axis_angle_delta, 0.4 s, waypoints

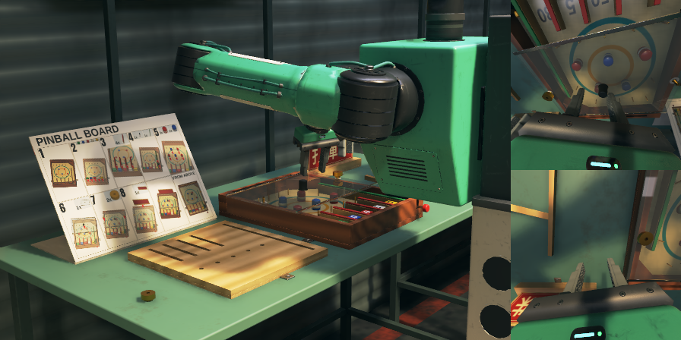R 535 -360 94, 0 0 -100, -17 99 0, 44. L 466 -113 97, 26 -15 -95, 39 92 -4, 44. Base. Camera -605 1283 519, 66 -72 -23, -74 -67 -2

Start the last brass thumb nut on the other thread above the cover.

right position: -3.9 9.0 -0.8; rotation: 0.00 0.01 1.00 19.1
left position: -1.9 12.7 -0.2; rotation: 0.07 0.52 0.85 8.5
base: 0.1 0.0 0.0
